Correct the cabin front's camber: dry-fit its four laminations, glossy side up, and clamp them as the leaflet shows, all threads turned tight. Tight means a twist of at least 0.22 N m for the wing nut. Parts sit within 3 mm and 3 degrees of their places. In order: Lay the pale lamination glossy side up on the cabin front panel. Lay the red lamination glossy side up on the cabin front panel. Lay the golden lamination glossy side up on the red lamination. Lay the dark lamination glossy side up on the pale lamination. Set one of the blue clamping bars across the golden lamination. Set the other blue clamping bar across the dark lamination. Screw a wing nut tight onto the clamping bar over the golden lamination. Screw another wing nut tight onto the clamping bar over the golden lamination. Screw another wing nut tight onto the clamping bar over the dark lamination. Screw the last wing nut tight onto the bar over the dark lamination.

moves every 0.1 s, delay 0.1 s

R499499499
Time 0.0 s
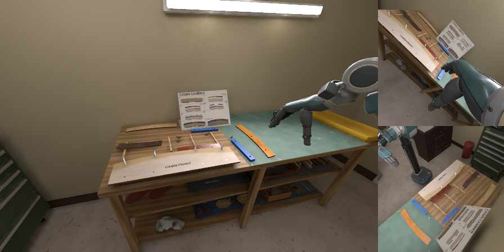C529 R584561350500600500459500591096t515488623i521606624m504606625r487607622l472604602e616568274 E475529

hold
R498501499
R497502499
R496504500500501500500
R494505501499502500500
R492507501e498503504
R491509502499501500500e498506503
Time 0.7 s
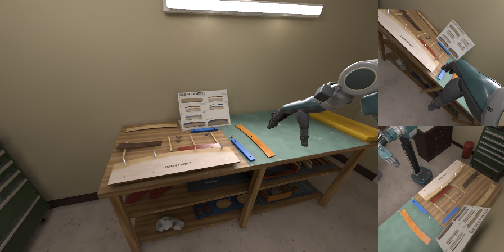C529 R582563350500600499460501592096t515488623i521606624m504606625r487607622l472604602e616568274 E475529

R489510503499502500500e498507503
R487512503498502500500e498504504
R485513503498502499500e498505504
R484514503499502499500e497506505
R481514503499503500500e497506505
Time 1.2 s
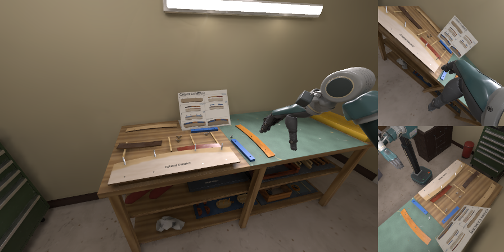C529 R577569352501600496462504593096t515488623i521606624m504606625r487607622l472604602e615570276 E475529

R480516503e496507506
R478517503499502500500e497506505
R476517502499502499500e496506507
R474517501499502499500e496506507
R473517501e495507508
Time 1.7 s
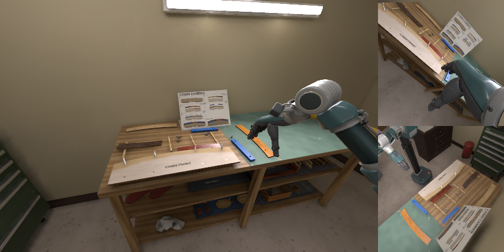C529 R566577354501600494466506594096t515488623i521606624m504606625r487607622l472604602e614572279 E475529

R472518500500501500500e494506509
R470518499500501500500e494507509
R469517498e494507509
R468517497e493507510
R468517495e493507510
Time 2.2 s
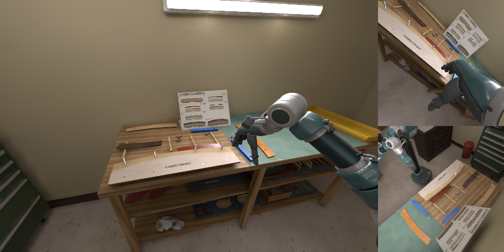C529 R552587355502600494468507594096t515488623i521606624m504606625r487607622l472604602e611574284 E475529

R468516494501500500500e494504510
R468515492501499500500e494502510
R469515491501499500500e493502510
R469514490501499500500e493502510
R470514489501499500500e495498509
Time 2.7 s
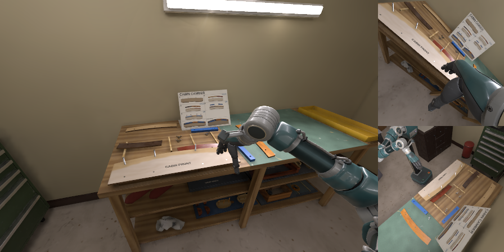C529 R536595352502600495467506594096t515488623i521606624m504606625r487607622l472604602e608575289 E475529

R471513488502498500500e496495508
R474512487e497493507
R476511487501498501500e497494506
R478511486501498501500e496493506
R480511485e498492505
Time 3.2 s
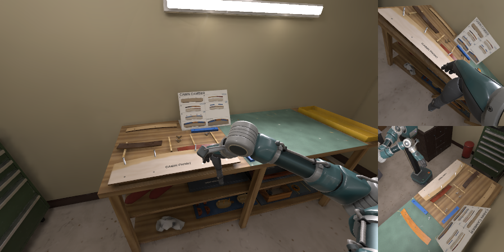C529 R522601347502600497464503593096t515488623i521606624m504606625r487607622l472604602e605574294 E475529

R481509485501498500500e499492505
R484508486501498501500e497492504
R485508486501498501500e499493503
R488508487e498493503
R489507487501499500500e499494503
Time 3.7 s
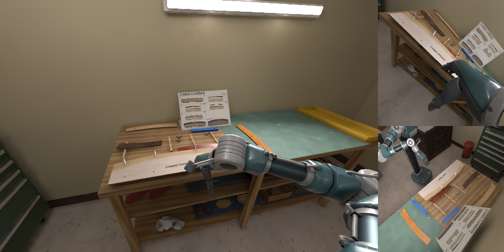C529 R513606340501600499461501592096t515488623i521606624m504606625r487607622l472604602e603571298 E475529

R490506488501499500500e498495503
R491505489e501495502
R493504491500499501500e501495500
R495504491e501496499
R496503492500499500500e500496500
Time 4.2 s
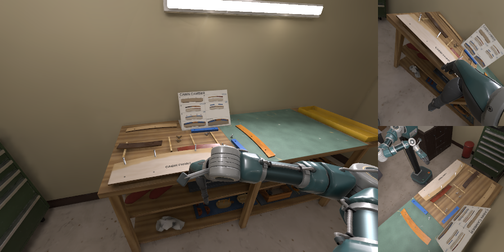C529 R509609335500600500459500591096t515488623i521606624m504606625r487607622l472604602e601569300 E475529

R497502494e500497500
R497501496e500497500
R498501497
hold
hold
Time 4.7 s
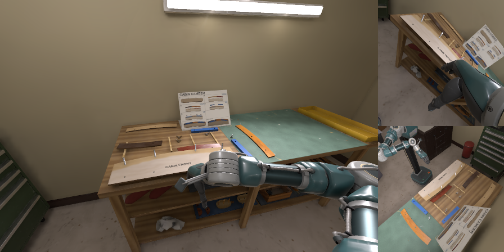C529 R508611333500600500458500591096t515488623i521606624m504606625r487607622l472604602e601568300 E475529

hold
hold
hold
R499499497
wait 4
Ri501500500r500492501l500499501
Ri502500500m501500500r500462496l502480507
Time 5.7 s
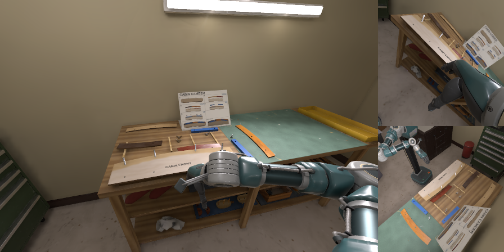C529 R508611332500600500458500591096t515488623i521606624m504606625r487607622l472604602e601568300 E475529

Rm502500500r502437471l505448498
Ri502500500m502500500r502446450l507437471
Rr502473451l505458452
Rr501495472
Rl500500482
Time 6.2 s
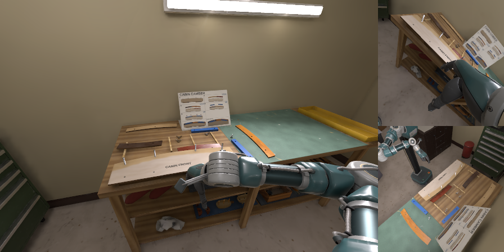C529 R508611332500600500458500591096t515488623i524605624m506606625r489540572l479537570e601568300 E475529

hold
Rr500500499l501500498 B501500500
B506500501
B513501502
Rl500501499 B521501502
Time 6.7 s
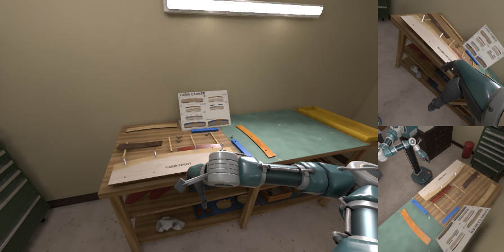C529 R507611333500600500458500591096t515488623i524605624m506606625r490540566l479538560e601568301 E475529

B527501503
B534501504
B539502505
B545502505
B549502505
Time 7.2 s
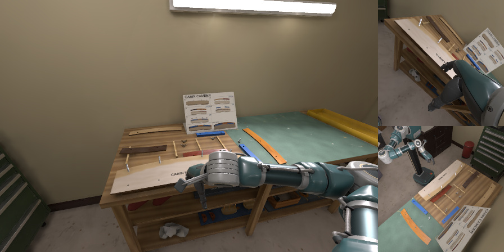C529 R507611333500600500458500591096t515488623i524605624m506606625r490540566l479539559e602568299 E475529

B553502506
B556503507
B558503507
B560503507
B561503507
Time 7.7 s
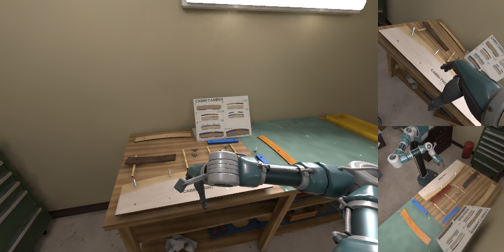C529 R507611332500600500458500591096t515488623i524605624m506606625r490540566l479539559e602568298 E475529

B561503507
B560503507
B559503507
B556502506
B552502506
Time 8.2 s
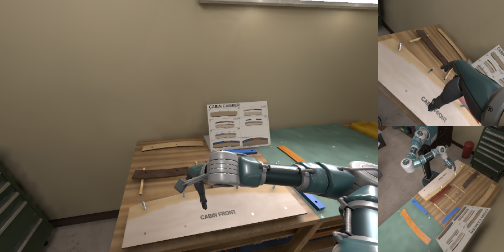C529 R508611332500600500458500591096t515488623i524605624m506606625r490540566l479539559e602568297 E475529

B548502505
B544502505
B539502504
B533502504
B526501503
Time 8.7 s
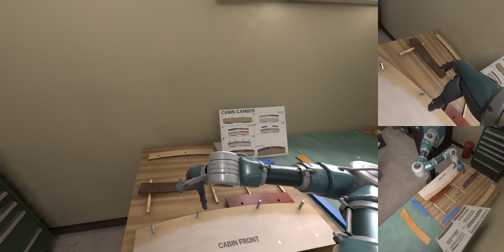C529 R508611332500600500458500591096t515488623i524605624m506606625r490540566l479539559e602567298 E475529

B519500502
B512500502
hold
hold
hold
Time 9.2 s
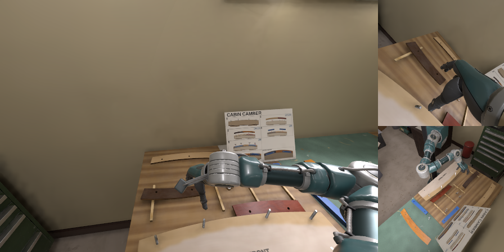C529 R508611332500600500458500591096t515488623i524605624m506606625r490540566l479539559e601567300 E475529

hold
hold
hold
hold
hold
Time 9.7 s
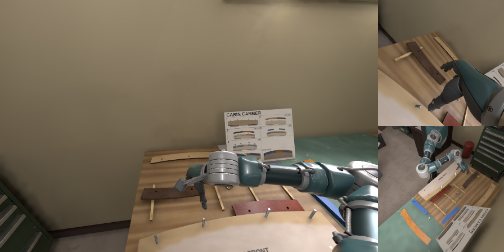C529 R508611332500600500458500591096t515488623i524605624m506606625r490540566l479539559e601568300 E475529

E499501
E486516
E462543
E438569
E428580
E440567
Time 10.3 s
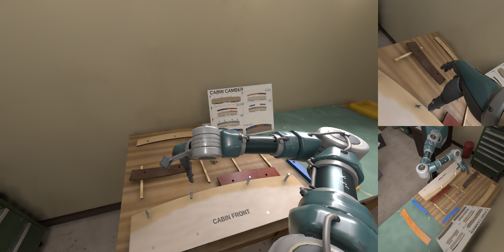C539 R491607334500600500445500583096t515488623i524605624m506606625r490540566l479539559e588564316 E466539

hold
hold
hold
hold
hold
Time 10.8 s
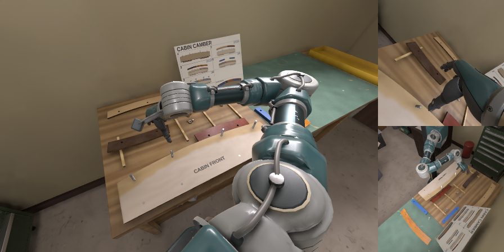C550 R473603333500600500432500573096t515488623i524605624m506606625r490540566l479539559e572559332 E457550

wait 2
R494499510500501500500t500505501i500491501m500494500
R489499523500502500500t500511501i500486501m500489500
R483499535500503500500t500511501i500486500m500488500
R480499542500504500500t500513500i500490500m500488500
R477499549501505501500t500505500i500495500m500495500
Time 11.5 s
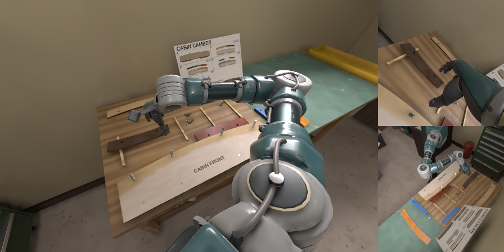C550 R469603341501600500433501575082t515497624i524592625m506596625r490540566l479539559e568561334 E457550

R475499554501506501500t500506500m500495500
R474499558501507501500t500504500i500498500m500498500e469505511
R473499559501508501500t500514500i499494500m500494499r500501498l500500499e466503511
R472499559501509501500t500502500i500499500m500499500r500501500l501500500
R473499558501509500500i500502500m500499500l500500501
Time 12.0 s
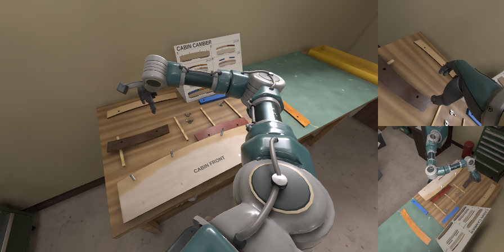C550 R457603369500600500442500581063t515508624i524585625m506588625r490540566l479539559e554564339 E457550

R473500558501508500500r500500501l500500501
R473503558501508501500t500497500
R474511556501507501500
R476521552501506501500e449504499
R481533541502505500500e455506496
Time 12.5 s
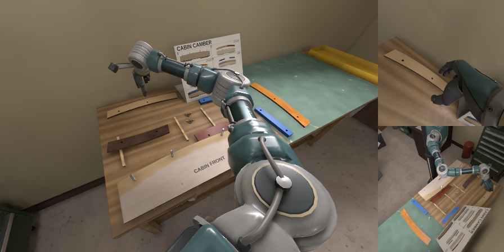C550 R443605399500600499454501589065t515507624i524587625m506587625r490540566l478539560e531566342 E457550

R487541529502504500500
R493542515
R497538507
R499529501
R500521499
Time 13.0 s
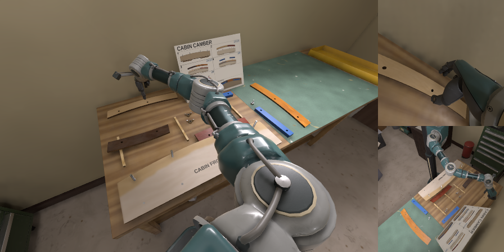C550 R437623413500600500458500591065t515507624i524587625m506587625r490540566l478539560e515571340 E457550

R500511498
hold
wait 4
R500498498
hold
R501498498
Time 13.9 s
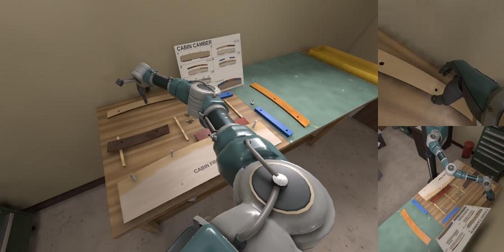C550 R437629413500600501458500591065t515507624i524587625m506587625r490540566l478539560e513573339 E457550

hold
hold
R496501493501499500500t500502500i500498500m500498500
R493503490502499500500t500507500i500497500m500497500r500500499l501500499
R494506491t500502500i500498500m500498500l501500500
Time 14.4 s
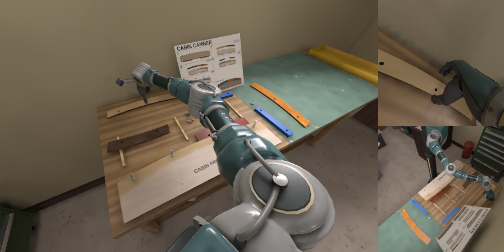C550 R437629413500600501458499591065t515507624i524587625m506587625r490540566l478539560e514573339 E457550

R498508496t500508500i500496500m500496500l500500499
R500510498t500498500i500499500m501500500l500500501
R500511499i500501500
R500509498i500502500m500501500
R500506498i500501500
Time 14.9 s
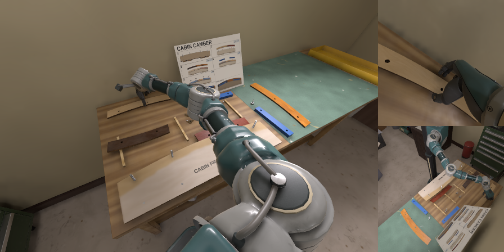C550 R435634411500600502457498590058t515511625i524583625m507584625r490540566l479539560e513576338 E457550

hold
hold
R500500498
hold
Rt500503500i500497500m500497500
R500500499t500505500i500495500m500495500
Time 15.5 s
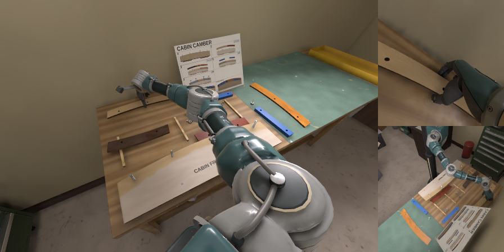C550 R435636411500600502457498590060t515509624i524585625m506584625r490540566l479539560e512577338 E457550

R500500499500499501500i500495500m500495500
Rt500505500i500495500m500495500
Rt500504500i500495500m500495500
Rt500505500i500495500m500495500
Rt500500499i500495500m501500500
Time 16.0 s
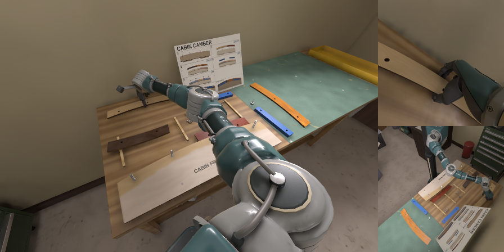C550 R435636411499600502456498590050t515512624i524577626m506577625r490540566l479539560e512577338 E457550

Rt500505500i500498500m500498500l500500499
R500499499t501514498i499495499m500494498r500500498l500500497
Rt501524496i499491498m499490497r500500497
Rt502525496i499490498r500500497l501500497
Rt502525496i499488498m500488497r500500497l501501497
Rm500488497r500500497
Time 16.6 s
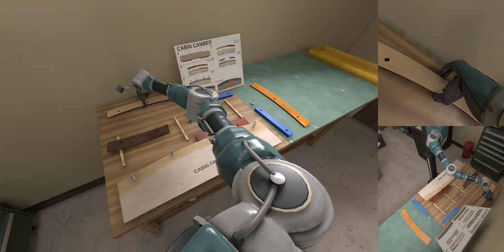C550 R435636412499600502456498590046t515514624i523575625m506575625r490540563l479539557e512577338 E457550

R501497498r500500497l500501498
R500490498r500500497l500500498
R500481498
R500469498r500501497l500501498
R501461496e506483506
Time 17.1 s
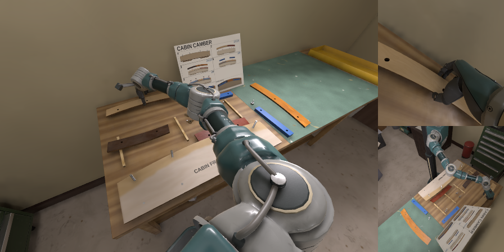C550 R435632411499600502456498590046t515514624i524575625m506575625r490540559l479540553e513576338 E457550

R503453492500499500500e511478508
R506450486t501525495r500501499l500501499
R512451474500497500500
R518457462499496500500
R523469452499494500500r499501499
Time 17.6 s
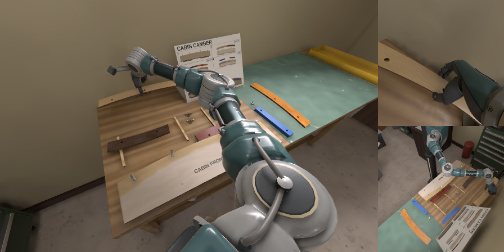C550 R438609404499600502454497589046t515514624i524575625m506575625r490542556l478542551e523567342 E457550

R526482446499494499500
R527493442499493499500
R527497441499492499500e544498494
R527500441499492499500e543496492
R527501441499492499500e539495491
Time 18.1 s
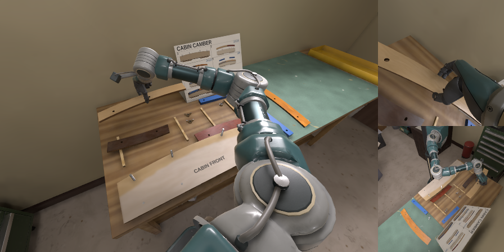C550 R451602377499600502444498583046t515514624i524575625m506575625r490542556l478542551e546565341 E457550

R527501441499492499500e536494490
R527501441499493499500
R527500441499493499500
R527500441499494499500
R525500444499495499500
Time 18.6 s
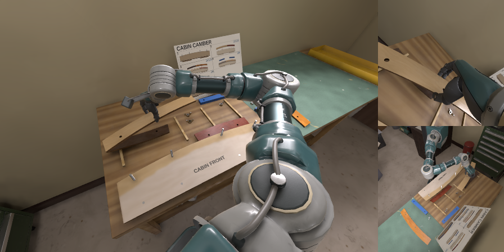C550 R465602349499600501434499575046t515514624i524575625m506575625r490542556l478542551e564562336 E457550

R522501451499496499500
R513501469
hold
R500500498
hold
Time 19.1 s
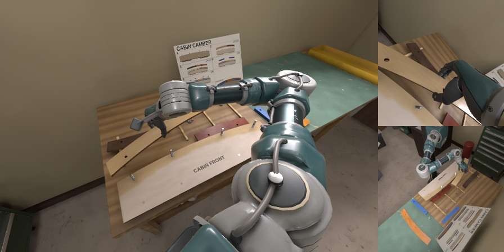C550 R473602333500600501431500572046t515514624i524575625m506575625r490542556l478542551e571560333 E457550

hold
hold
B499497497
B495490486
B491479471
B486469456
